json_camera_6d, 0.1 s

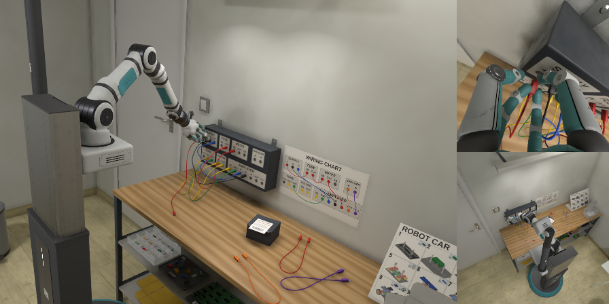R -159 -72 2086, 48 55 68, 42 54 -73, 51, tips 0 -37 146, 25 -8 147, 31 43 146, 2 11 146, -4 -10 143. Base. Camera 1688, 9 -94 -34
{"arm": {"position": [-0.159, -0.072, 2.086], "rotation": [0.772, -0.635, -0.023, 0.421, 0.538, -0.731], "gripper": 0.051, "thumb": [0.000, -0.037, 0.146], "index": [0.025, -0.008, 0.147], "middle": [0.031, 0.043, 0.146], "ring": [0.002, 0.011, 0.146], "little": [-0.004, -0.010, 0.143]}, "base": [0.000, 0.000, 0.000]}

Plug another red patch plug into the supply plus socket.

{"arm": {"position": [-0.157, -0.074, 2.087], "rotation": [0.772, -0.635, -0.023, 0.421, 0.538, -0.730], "gripper": 0.036, "thumb": [0.000, -0.037, 0.146], "index": [0.025, -0.008, 0.147], "middle": [0.031, 0.043, 0.146], "ring": [0.000, -0.004, 0.140], "little": [0.002, 0.003, 0.138]}, "base": [0.000, 0.000, 0.000]}
